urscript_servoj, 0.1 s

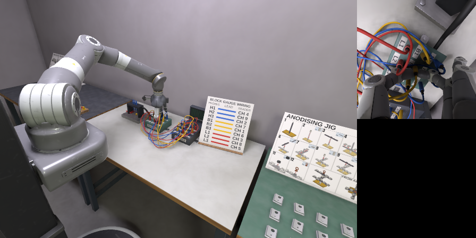R joints -50 74 -56 80 -91 -67 146, 698 201 66, 9 5 -99, 86 51 10, 6, tips 0 -18 158, 30 101 174, 0 11 160, -30 101 174. Torso joints 849. Camera -100 -551 667, 70 52 -49, 61 -79 4
servoj([-0.8648, 1.2968, -0.9722, 1.3950, -1.5840, -1.1736, 2.5496])
rq_move(245)
set_thumb([0.000, -0.018, 0.158])
set_index([0.030, 0.101, 0.174])
set_middle([0.000, 0.011, 0.160])
set_ring([-0.030, 0.101, 0.174])
set_torso([0.849])

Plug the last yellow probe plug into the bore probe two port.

servoj([-0.8653, 1.2914, -0.9738, 1.3956, -1.5888, -1.1799, 2.5541])
rq_move(255)
set_thumb([0.000, 0.000, 0.146])
set_index([0.030, 0.107, 0.170])
set_middle([0.000, -0.018, 0.139])
set_ring([-0.030, 0.107, 0.170])
